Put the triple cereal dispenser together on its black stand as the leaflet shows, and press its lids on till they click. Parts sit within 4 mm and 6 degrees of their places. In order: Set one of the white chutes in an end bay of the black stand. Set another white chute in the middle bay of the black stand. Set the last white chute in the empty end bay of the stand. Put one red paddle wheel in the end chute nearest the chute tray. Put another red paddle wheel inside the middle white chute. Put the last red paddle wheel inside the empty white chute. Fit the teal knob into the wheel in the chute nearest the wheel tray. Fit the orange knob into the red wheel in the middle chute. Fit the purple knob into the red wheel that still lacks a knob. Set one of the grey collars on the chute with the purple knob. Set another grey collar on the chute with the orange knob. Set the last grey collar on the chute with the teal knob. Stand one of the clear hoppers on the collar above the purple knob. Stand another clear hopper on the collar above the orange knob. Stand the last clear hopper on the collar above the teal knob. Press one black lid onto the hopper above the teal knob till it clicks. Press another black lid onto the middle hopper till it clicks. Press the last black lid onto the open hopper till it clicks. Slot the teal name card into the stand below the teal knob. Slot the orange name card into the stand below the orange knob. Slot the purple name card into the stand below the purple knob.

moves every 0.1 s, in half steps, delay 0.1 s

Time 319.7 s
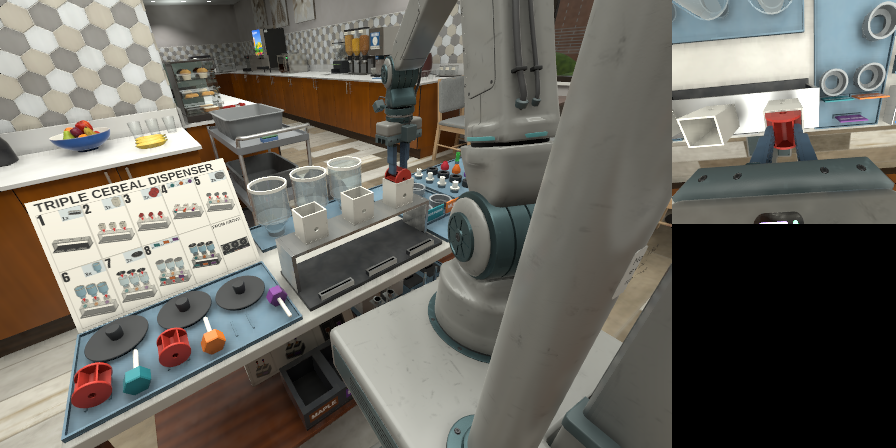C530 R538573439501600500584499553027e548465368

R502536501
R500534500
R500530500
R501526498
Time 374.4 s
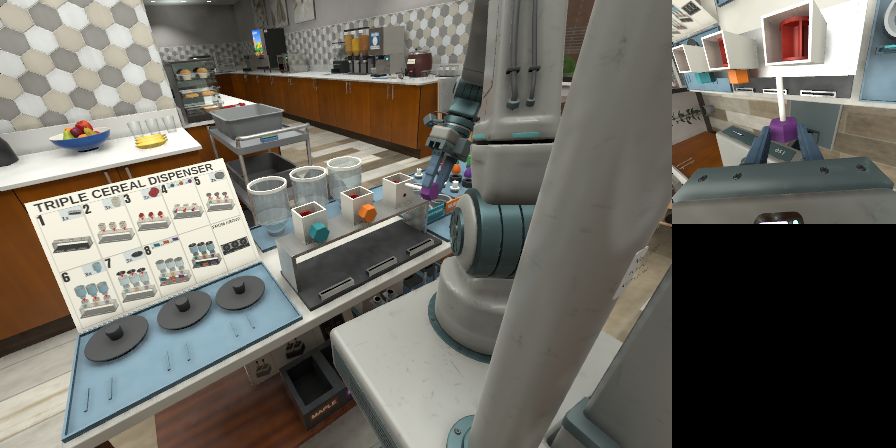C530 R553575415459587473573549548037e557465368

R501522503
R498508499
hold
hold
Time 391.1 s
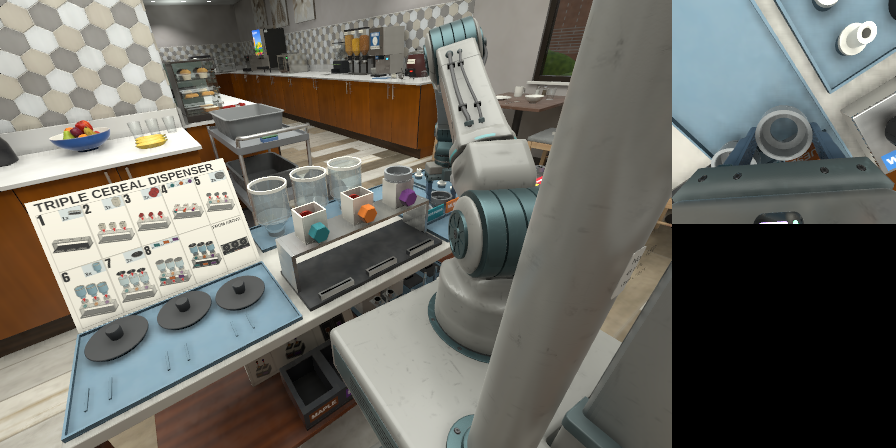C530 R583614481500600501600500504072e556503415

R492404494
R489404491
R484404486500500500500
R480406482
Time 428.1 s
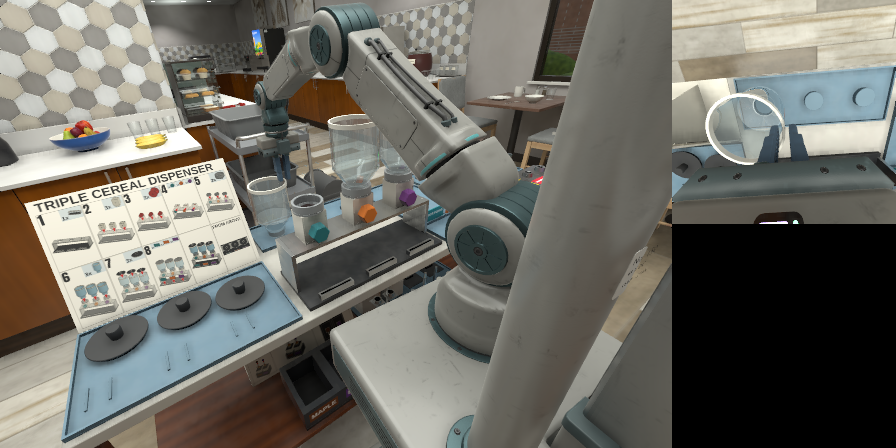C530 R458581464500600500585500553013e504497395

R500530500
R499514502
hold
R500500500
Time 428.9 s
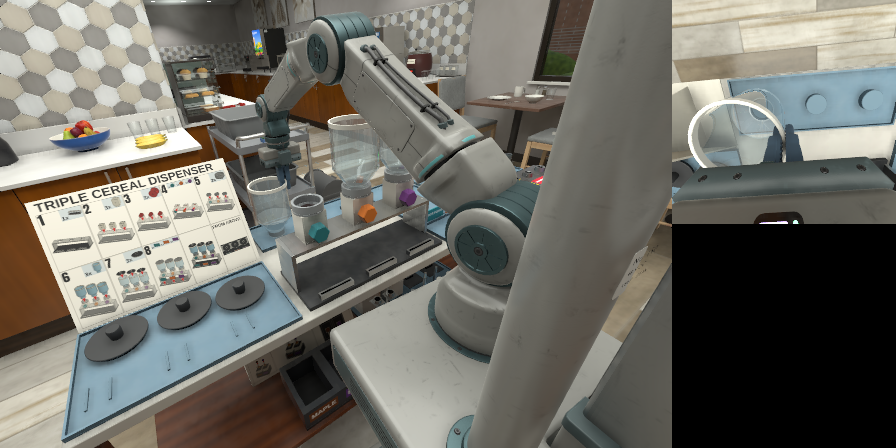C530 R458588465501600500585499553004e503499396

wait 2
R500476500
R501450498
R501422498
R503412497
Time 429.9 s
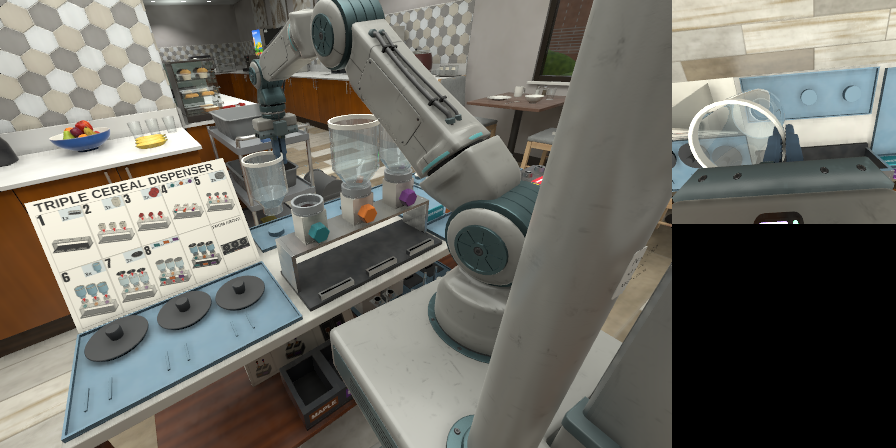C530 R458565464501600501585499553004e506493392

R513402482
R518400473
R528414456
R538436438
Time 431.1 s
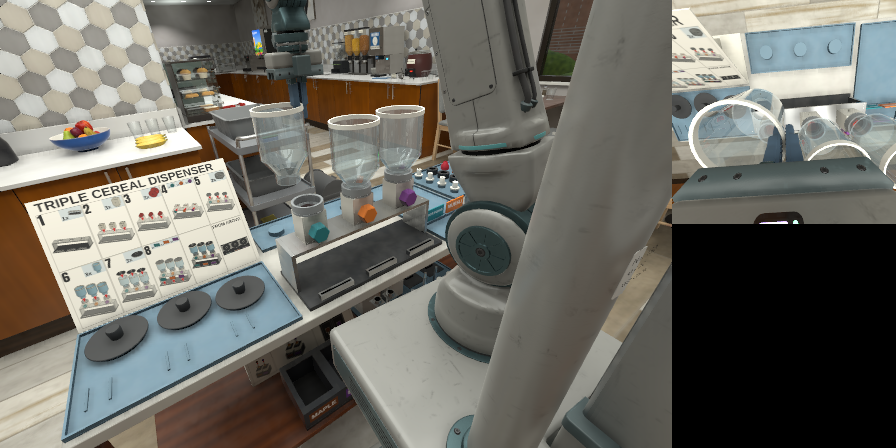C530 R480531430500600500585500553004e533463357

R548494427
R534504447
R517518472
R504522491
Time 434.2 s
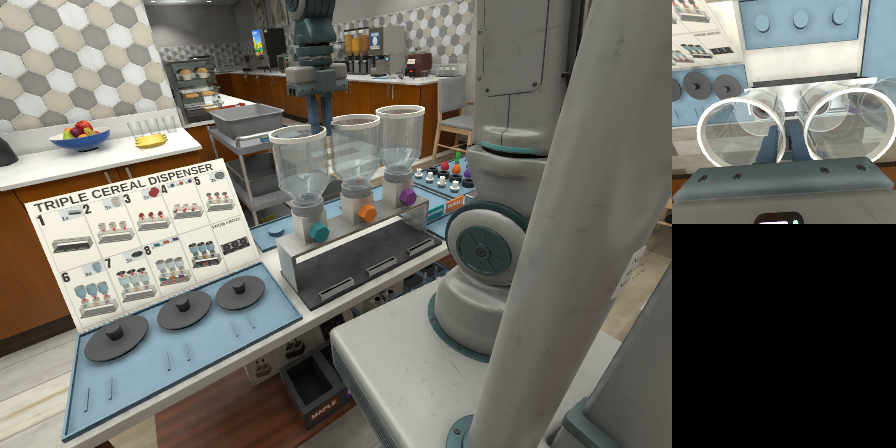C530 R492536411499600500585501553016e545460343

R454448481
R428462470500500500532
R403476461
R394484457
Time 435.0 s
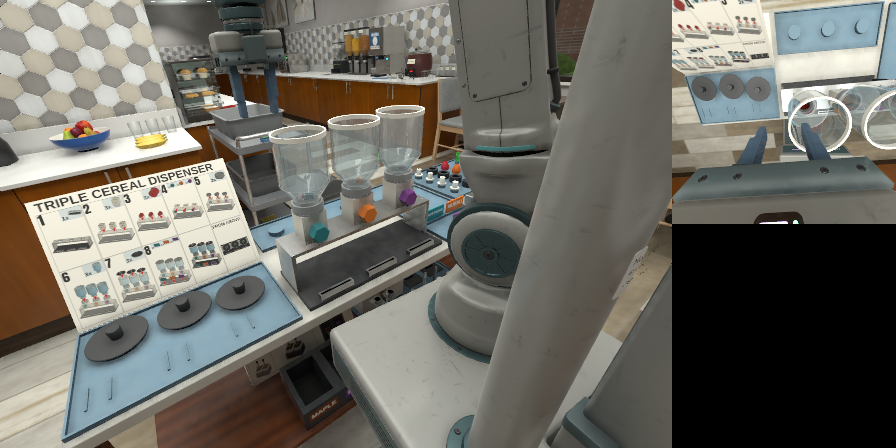C530 R465523400499600500585500553048e533462349

R389504455
R391512456
R394526457
R401544458
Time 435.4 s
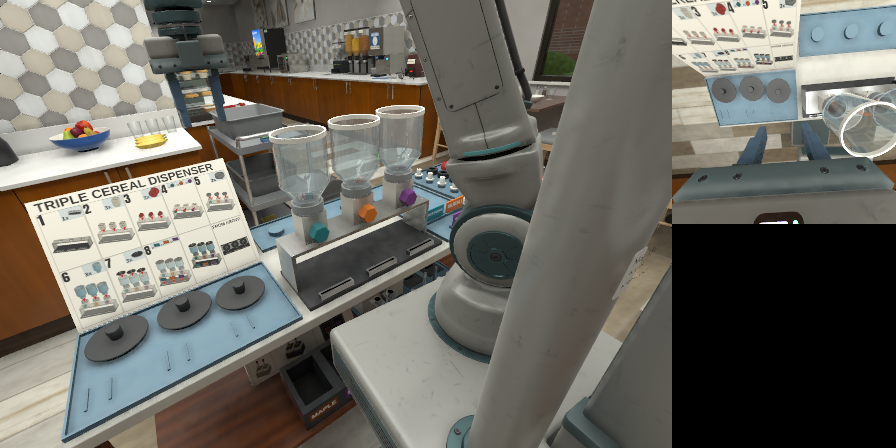C530 R442523391500600500585500553048e519467354

R411566465
R422582469
R439590475
R450594480
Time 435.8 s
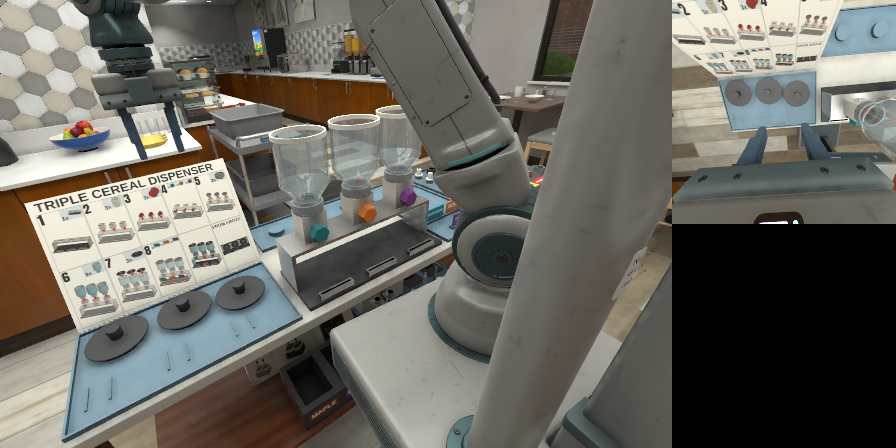C530 R421535383500600500585500553048e504474356

R463594484500500500500
R468594488
R475594491
R480594491
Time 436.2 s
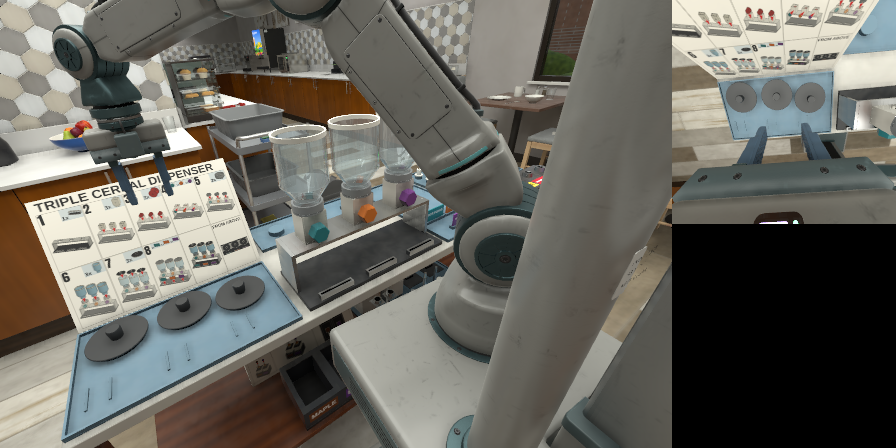C530 R412554379500600500585499553048e495481357

R484594493
R487596494
R489596495
R491596496
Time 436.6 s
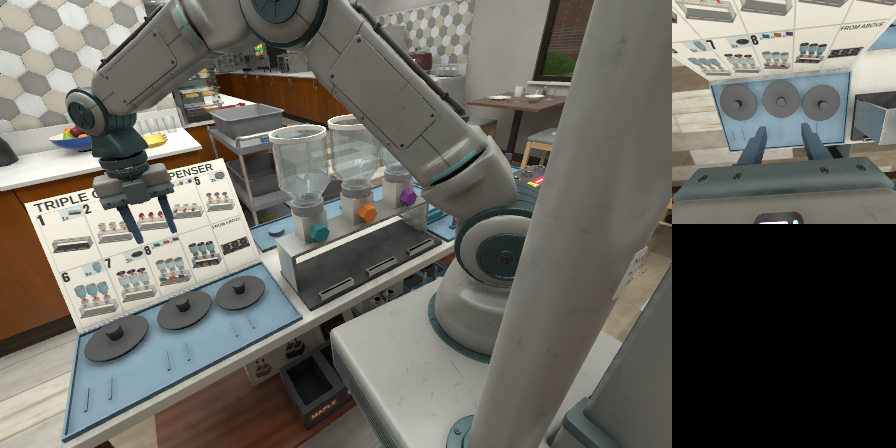C530 R408574378500600500585500553048e489487359

R493596497
R496598498
R498596499
R498592499
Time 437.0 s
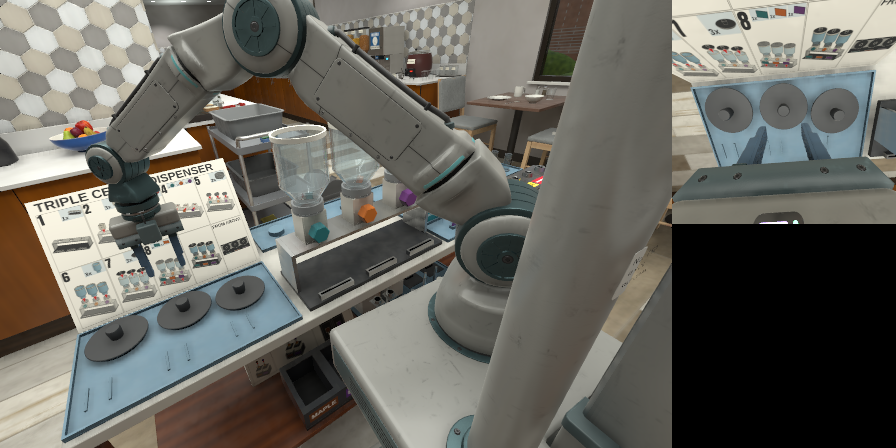C530 R407591377500600500585500553048e482494360

R498572499
R500550500
R500524500
hold
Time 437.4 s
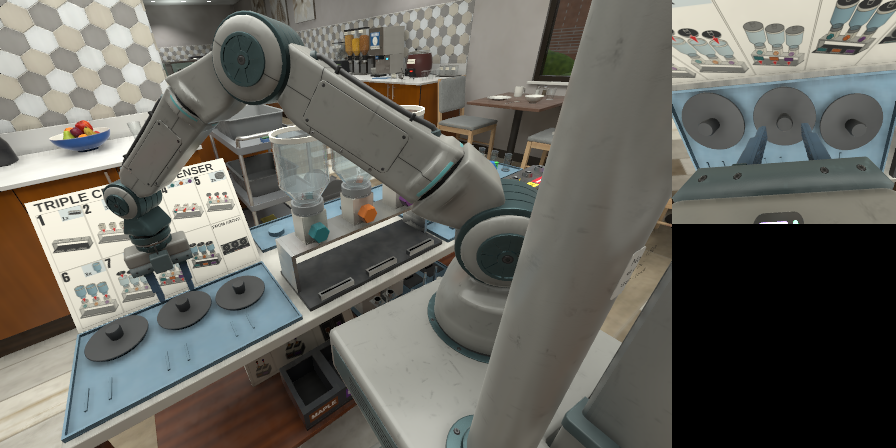C530 R406609377500600500584500554048e477501361

hold
hold
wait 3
R502520501
R502538501
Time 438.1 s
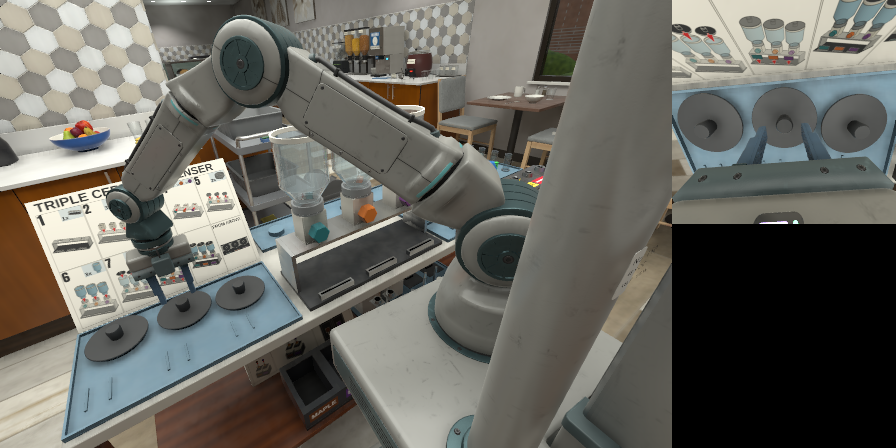C530 R406610377500600500584500554048e477501362

R503546499
R501538498
R503522499
hold
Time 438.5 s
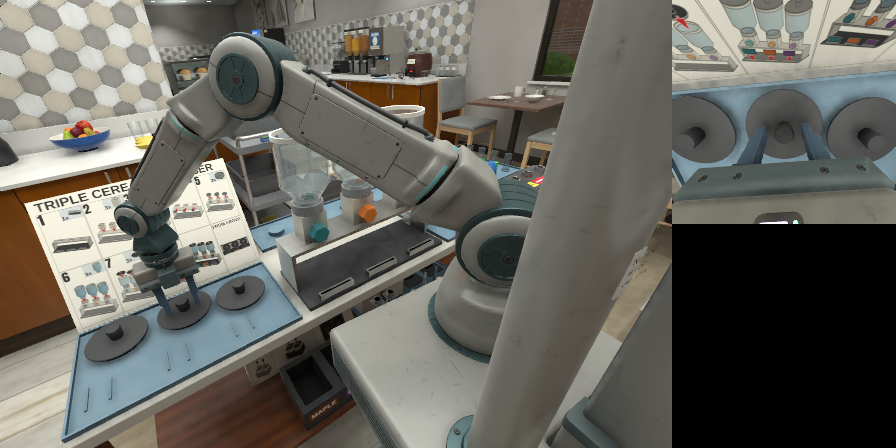C530 R407618377500600500584500554048e474505362

hold
R500498500498500499469
hold
hold
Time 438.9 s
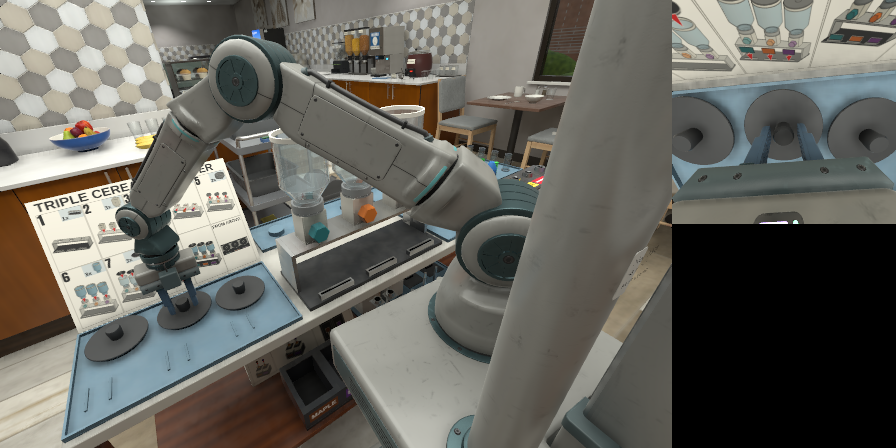C530 R406618377500600500584500554027e474506362

hold
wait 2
R499476502
R501450503
R502424501
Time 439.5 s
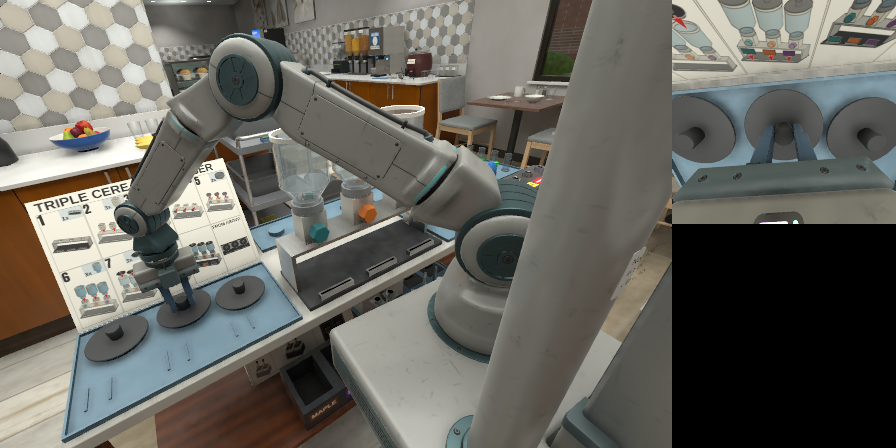C530 R406616377500600500584500554026e474506362

R503414499
R502406501
R505404502
R507404503
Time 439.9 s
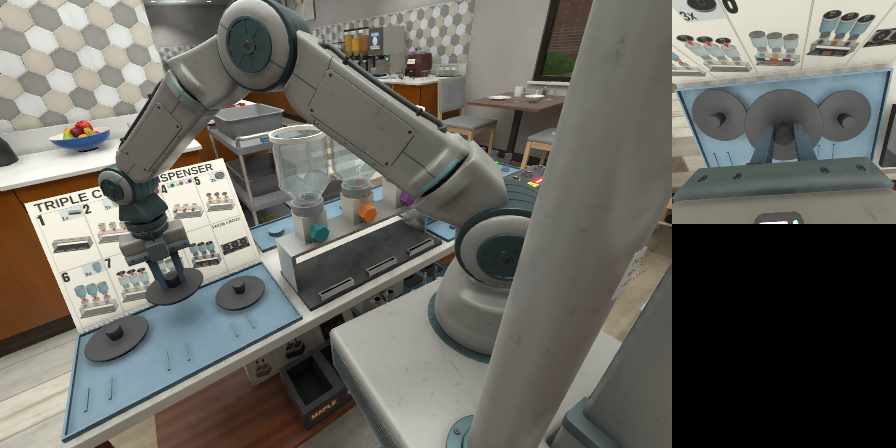C530 R407598377500600500585500553026e480497361

R509406504
R511406505
R513408506
R515408507
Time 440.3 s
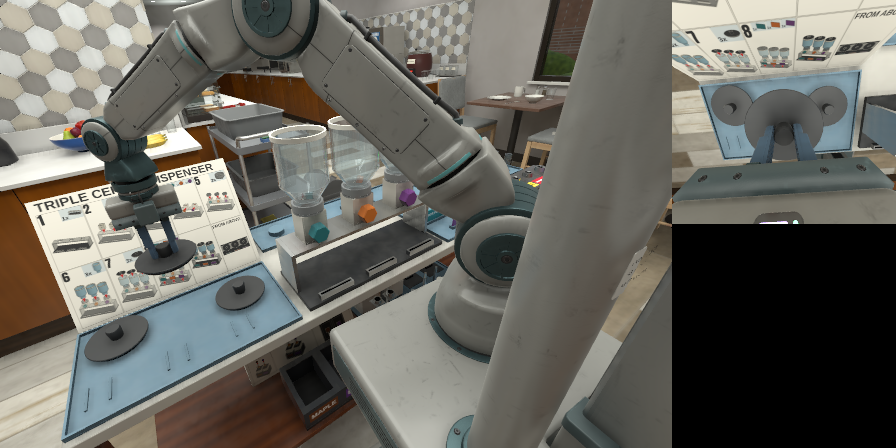C530 R409579378500600500585500553026e487489359

R518408508
R524408511
R527410512
R533408515
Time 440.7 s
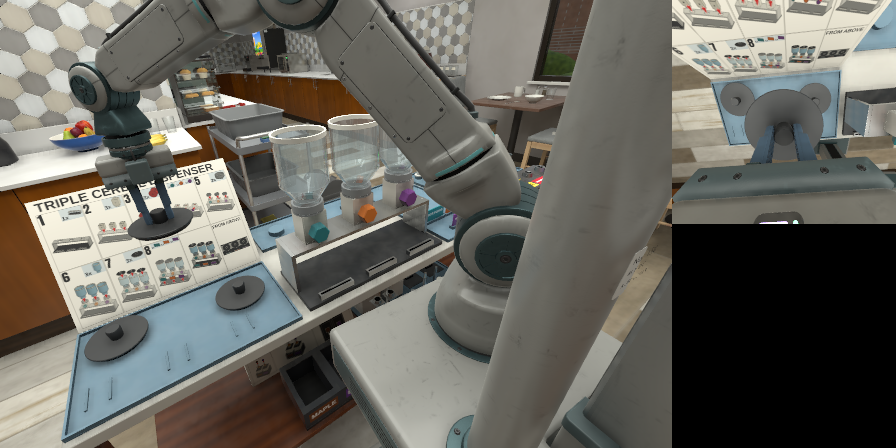C530 R413561380500600500585500553026e494482358

R540406518
R549406522
R560408527
R570416529
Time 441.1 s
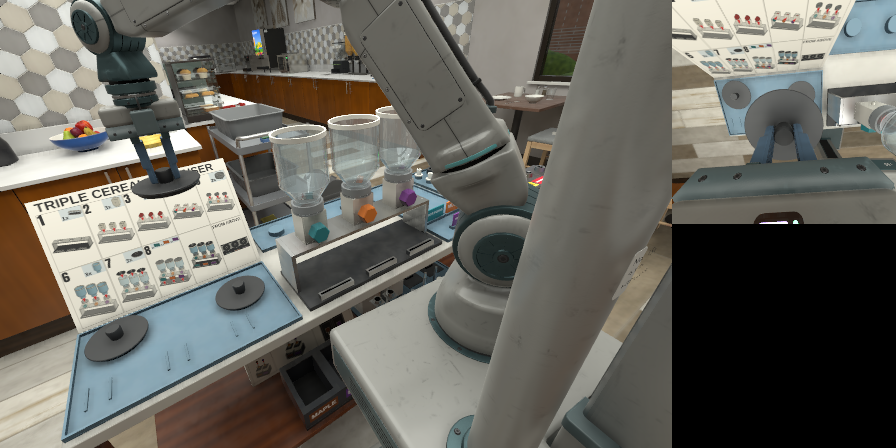C530 R422542383500600500585500553026e503475357

R581426534
R590442538
R596454540
R601466543
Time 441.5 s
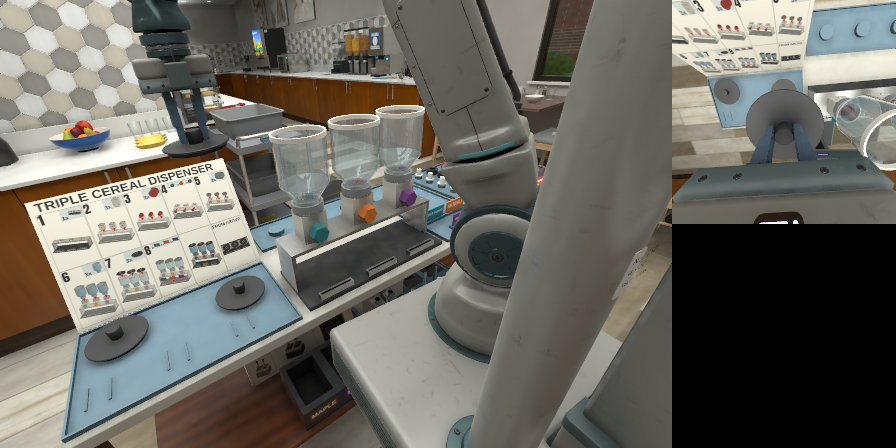C530 R438529390500600500585500553026e516468355

R603472544
R605476545
R603478544
R599480542
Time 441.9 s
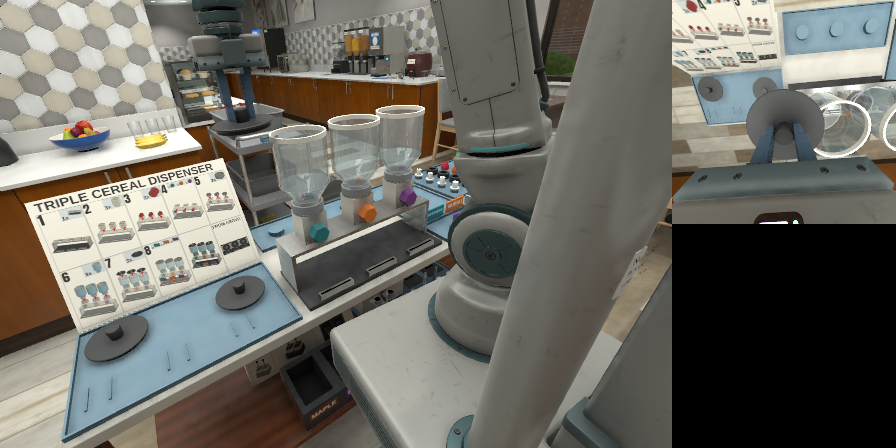C530 R457524398500600499585500553026e530463351

R592484539
R574492531
R553502524
R529514513
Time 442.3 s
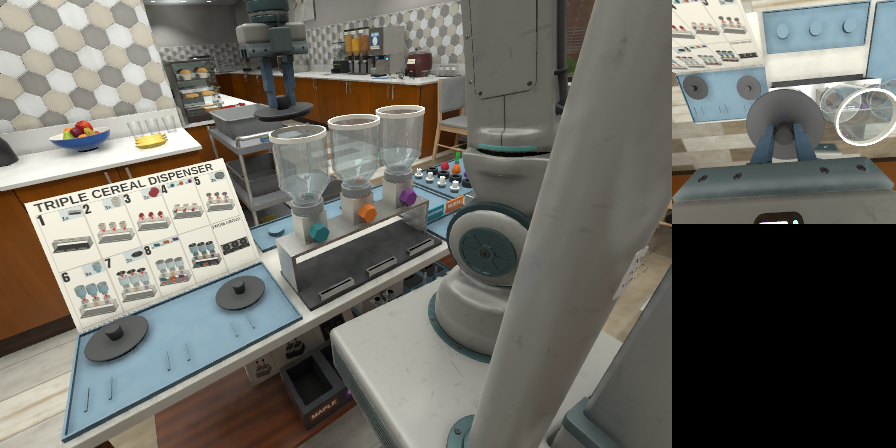C530 R476521406500600499585500553026e539461347

R511522505
R502518501
hold
R500500500
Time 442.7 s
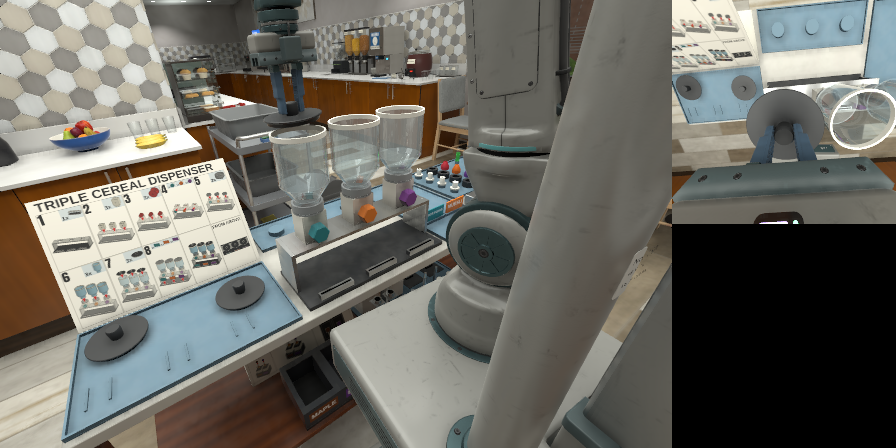C530 R479524407501600499585500553026e540460346

hold
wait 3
R503508493498500504500
R509516484498500505500
R513518482495500506500
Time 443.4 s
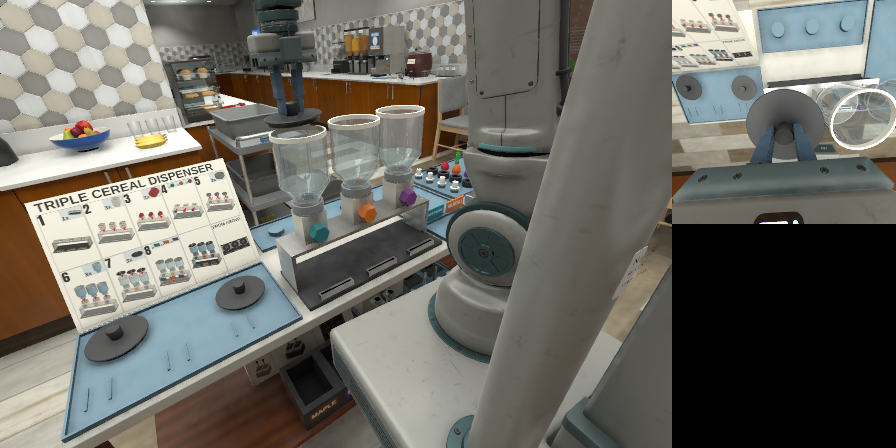C530 R479525406500600499585501553026e541460346

R509518484496500505500
R503520493
R501520498
R500518500
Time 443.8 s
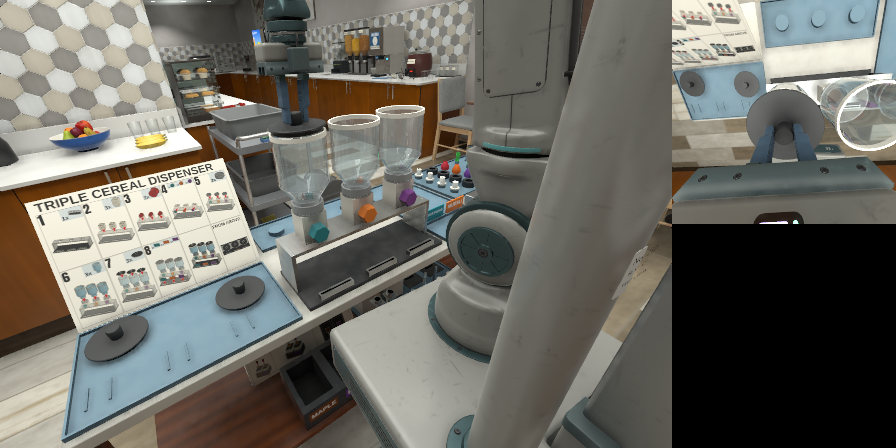C530 R480529404497600496585505553026e543460344

R500516500
R500518500
R500524500500500500500
hold
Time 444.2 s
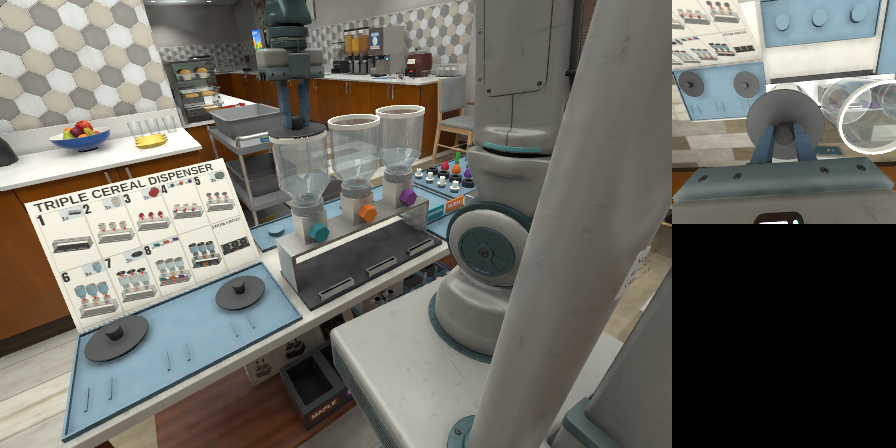C530 R481530403496600497585505553026e543460344

hold
R500512500
R500504500
R501502498
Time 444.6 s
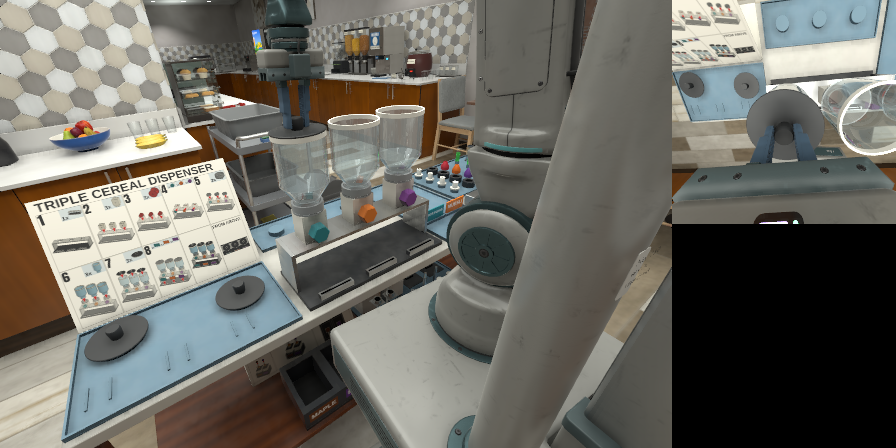C530 R481531404496600497585505553026e543460343

hold
hold
R500500500
hold
hold
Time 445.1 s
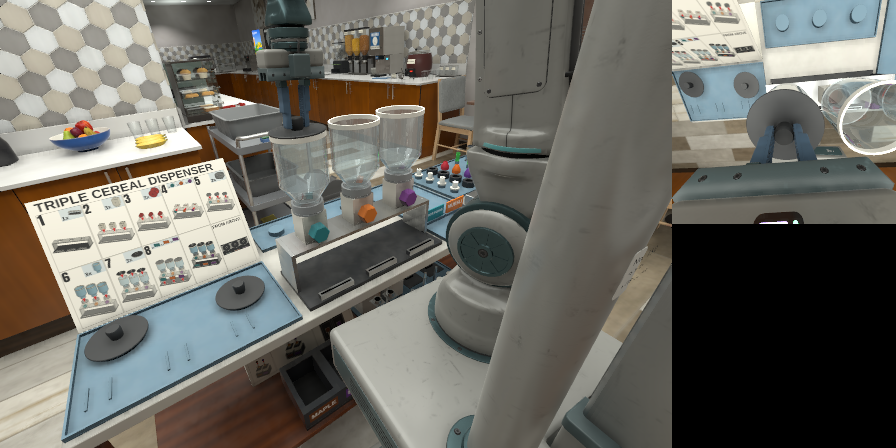C530 R481531404496600497585505553026e543460343

R501502498500500500517
hold
R500500500
hold
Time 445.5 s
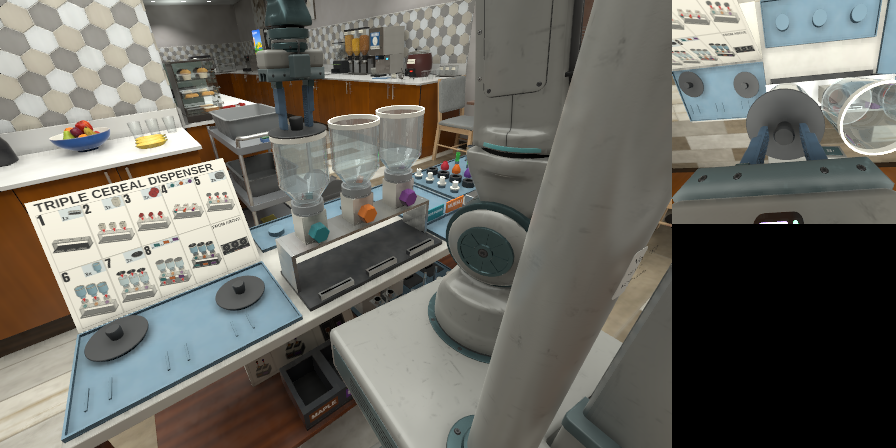C530 R481531403496600497585505553043e543460343

hold
hold
R500480500
R498460499
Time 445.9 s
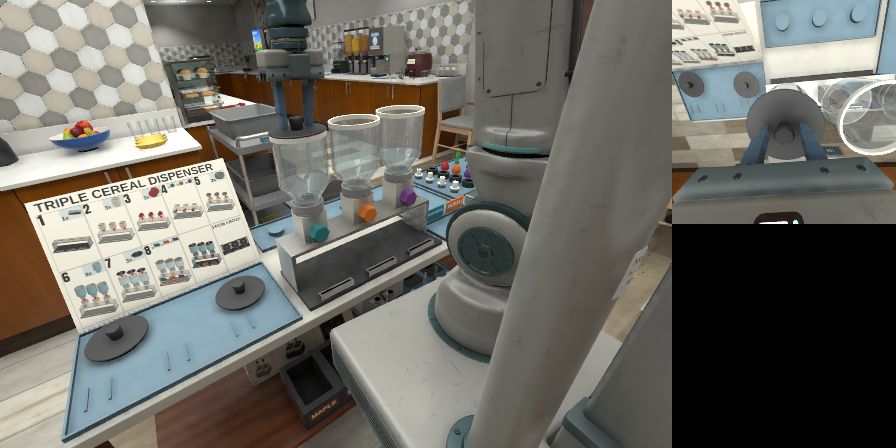C530 R481531403496600497585505553043e543460343

R490454498
R475464491502500501500
R445478482508500501500
R415488471512500503506
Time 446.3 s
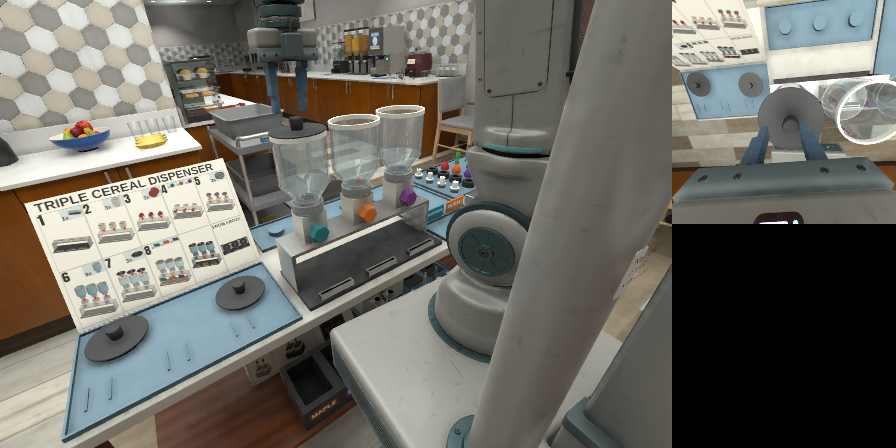C530 R477522403496600498585505553043e543460343

R395498464513500506500
R391506465513500506500
R399526466515500507500
R407550467513500506500
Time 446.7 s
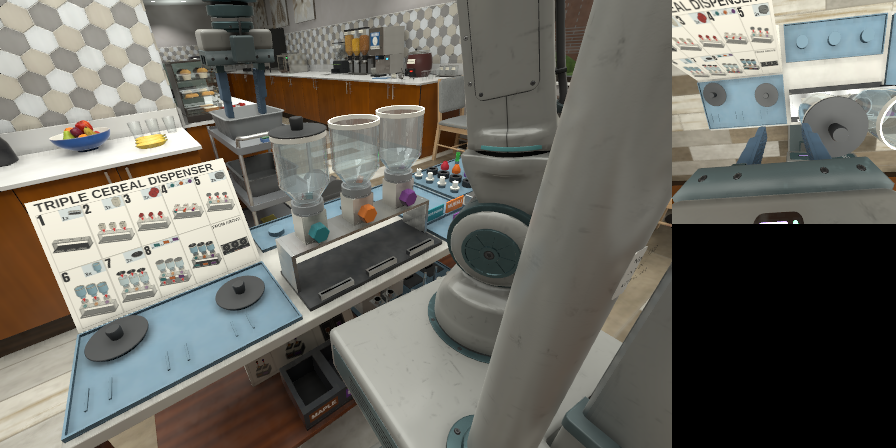C530 R457522396493599507585502553049e537461346

R426578474509500504500
R443596481507500503500
R460602487505500502500
R470600489505500502500
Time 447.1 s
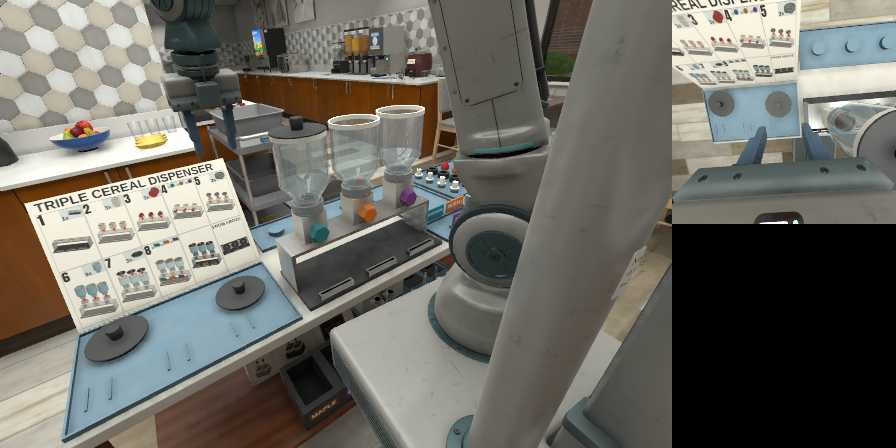C530 R442538391491599514585501553049e528463349

R479596493
R483594495504500502500
R486594496
R489594495
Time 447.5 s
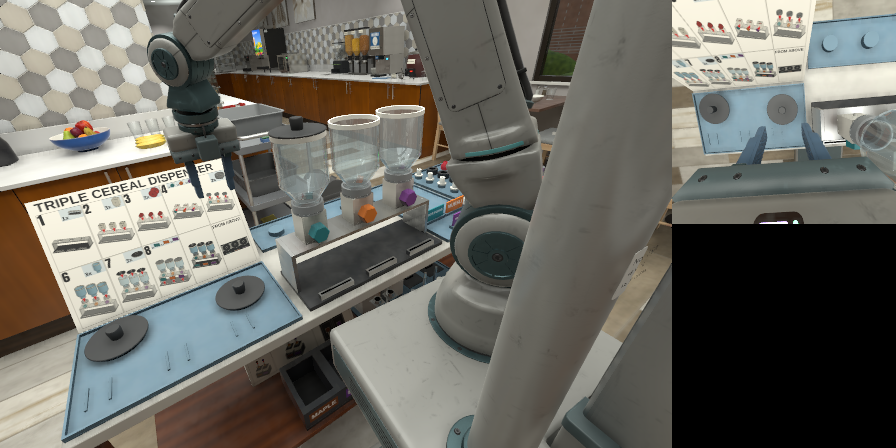C530 R438558390490598516585500553049e520466352

R491594496
R493594497501500503500
R495594498
R496594498
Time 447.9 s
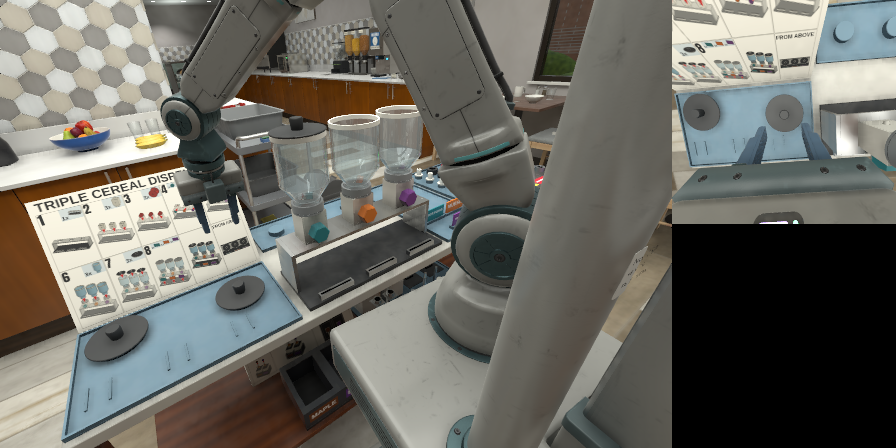C530 R436577389489598517584500553049e512470355

R496594498
R498596499
R498594499
R500588500
